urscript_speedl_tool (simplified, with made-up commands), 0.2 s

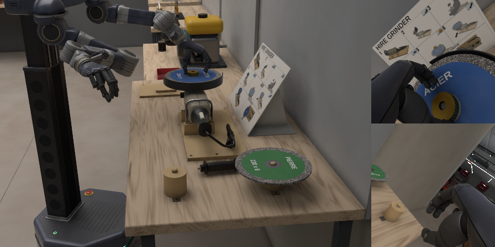R -252 488 1376, 37 82 -43, 52 -57 -63, 26, tips 15 26 124, 24 68 125, 7 68 125, -10 40 66, -21 39 59. L 37 532 1797, 6 100 1, -99 6 -9, 66, tips 19 0 124, 24 -82 125, 6 -81 125, -10 -40 66, -21 -39 59. Base. Camera 738, -1 39 92, 100 2 0

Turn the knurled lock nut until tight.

right: speedl(in_tool([0.000, 0.000, 0.000, 0.00, 0.00, 0.00]), a=5)
right: rq_move(186)
right: set_thumb([0.000, 0.000, 0.000])
right: set_index([0.000, 0.000, 0.000])
right: set_middle([0.000, 0.000, 0.000])
right: set_ring([0.000, 0.000, 0.000])
right: set_little([0.000, 0.000, 0.000])
left: speedl(in_tool([-0.020, -0.044, 0.005, 0.00, 0.00, 0.00]), a=5)
left: rq_move(109)
left: set_thumb([-0.005, -0.017, -0.004])
left: set_index([0.000, 0.000, 0.000])
left: set_middle([0.000, 0.000, 0.000])
left: set_ring([0.000, 0.000, 0.000])
left: set_little([0.000, 0.000, 0.000])
set_base([0.000, 0.000, 0.00])
